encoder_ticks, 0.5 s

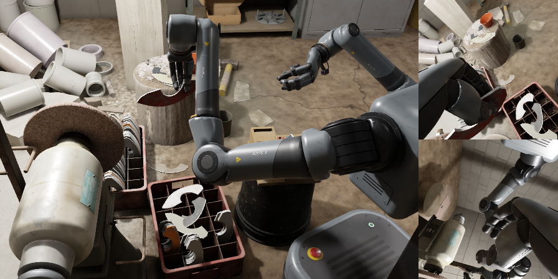R joints 34 31 -18 110 115 -76 -122, 497 48 653, 33 89 -32, -91 39 14, 31, tips 16 23 123, 26 71 125, 6 71 124, -13 40 66. L joints 40 49 -5 100 58 -102 10, 604 328 653, -19 4 -98, -94 28 19, 0, tips 17 -36 123, 24 -52 124, 6 -50 124, -12 -44 118. Torso joints 233. Base. Camera -305 760 1302, 66 -38 -65, -48 -88 2
2429,2397,1844,3295,3351,1188,664,31,16,23,123,26,71,125,6,71,124,-13,40,66,2499,2608,1986,3182,2707,883,2161,0,17,-36,123,24,-52,124,6,-50,124,-12,-44,118,233,0,0,2048

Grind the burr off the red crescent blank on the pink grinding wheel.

2471,2278,1825,3160,3371,1140,409,31,16,23,123,26,71,125,6,70,124,-13,40,67,2457,2624,2079,3191,2898,915,2291,0,21,-66,109,23,-37,116,6,-34,113,-12,-44,118,232,0,0,2048
